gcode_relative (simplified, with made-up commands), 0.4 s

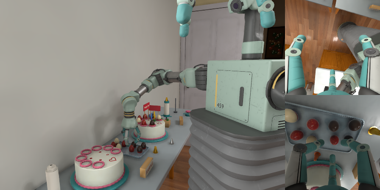R 355 -471 66, 0 0 -100, -47 88 0, 51, tips 0 -33 146, 29 17 147, -29 17 147. L 381 244 582, 0 0 -100, 0 -100 0, 142, tips 0 82 147, 71 -41 147, -71 -41 147. Base. Camera 580 512 522, -29 -94 -18, -95 30 -2

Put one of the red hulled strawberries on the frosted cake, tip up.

T1 G91 G1 X-5.2 Y0.4 Z0.4 A0.0 B0.0 C4.9 S50.9
